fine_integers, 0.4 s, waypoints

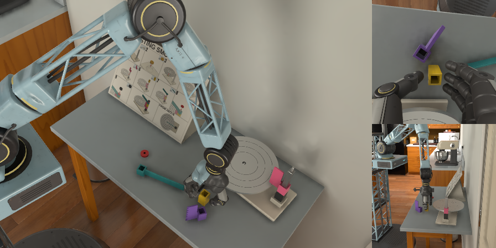R 563 -286 853, -2 9 -100, -18 98 9, 46, tips 0 -36 175, 30 33 178, 0 34 178, -30 33 177. Base. Camera 16 -740 2026, 45 48 -76, 77 -64 6
56277,-28591,85332,2908,-31132,-1478,4643,0,-3585,17546,3034,3348,17777,0,3389,17799,-3034,3317,17749,0,0,0

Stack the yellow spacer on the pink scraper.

56266,-28566,85357,2779,-31160,-1474,3015,0,-2660,17546,3034,2324,17777,0,2356,17799,-3034,2405,17749,-21,0,-1
